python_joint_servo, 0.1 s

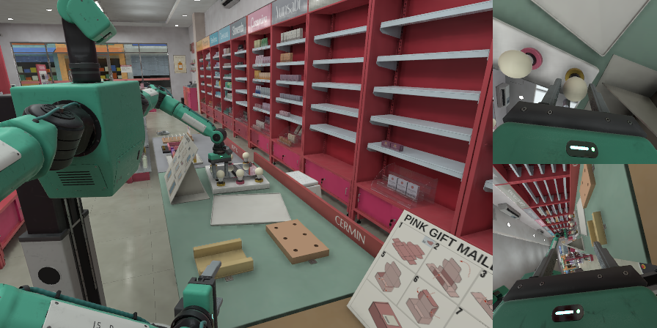R joints 61 86 -105 105 3 56 -46, 412 -350 183, 22 96 -16, 0 -16 -99, 74. L joints 57 94 -89 106 84 -58 -51, 374 595 91, 0 -1 -100, -90 -43 1, 54. Torso joints 749. Base. Camera 465 -875 618, 3 95 -30, 100 -4 -2
right.servo_j([1.068, 1.508, -1.824, 1.831, 0.058, 0.980, -0.804])
right.gripper.move(0.074)
left.servo_j([0.994, 1.647, -1.554, 1.844, 1.462, -1.020, -0.898])
left.gripper.move(0.054)
torso.move(0.749)
base.move(0.000, 0.000, 0.000)

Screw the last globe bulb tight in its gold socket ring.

left.servo_j([0.977, 1.649, -1.537, 1.849, 1.456, -1.019, -0.429])
